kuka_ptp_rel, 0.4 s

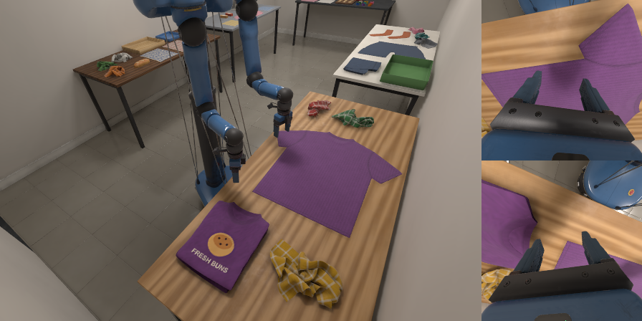R joints 29 -3 106 0 -103 -59, 373 -376 944, 0 0 -100, -50 86 0, 75. L joints -31 8 97 0 -105 12, 427 3 970, 0 0 -100, 34 94 0, 75. Torso joints 835. Base. Camera 858 -1035 1798, -41 60 -68, 84 54 -4

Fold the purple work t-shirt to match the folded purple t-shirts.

R: PTP_REL {A1 -4.32, A2 2.10, A3 -6.33, A4 -0.33, A5 3.95, A6 -9.73}
R: GRIP(69.0)
L: PTP_REL {A1 3.74, A2 -5.11, A3 1.15, A4 -0.30, A5 4.04, A6 -12.88}
L: GRIP(69.0)
